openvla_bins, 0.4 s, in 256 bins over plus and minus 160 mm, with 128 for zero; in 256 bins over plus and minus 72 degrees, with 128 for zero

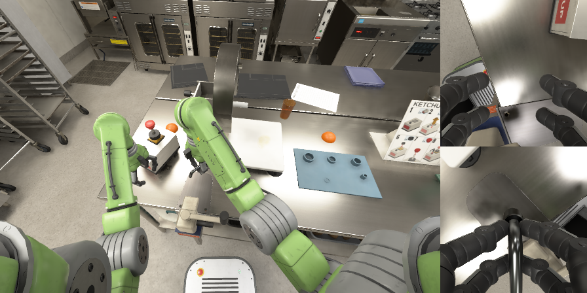R -66 70 638, 0 60 80, 68 58 -44, 7, tips 18 -10 146, 18 12 146, -18 6 145, -18 -5 145. L -288 103 669, 0 60 80, 43 -72 55, 45, tips 18 31 147, 18 -30 146, -18 -31 147, -18 31 147. Base. Head -1 53. Camera 767, 0 -60 -80

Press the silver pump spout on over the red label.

126 128 128 128 128 128 0 128 128 128 128 128 128 128 128 128 128 128 128 127 128 128 128 128 128 92 128 128 128 128 128 128 128 128 128 128 128 128 129 195 149 128 128
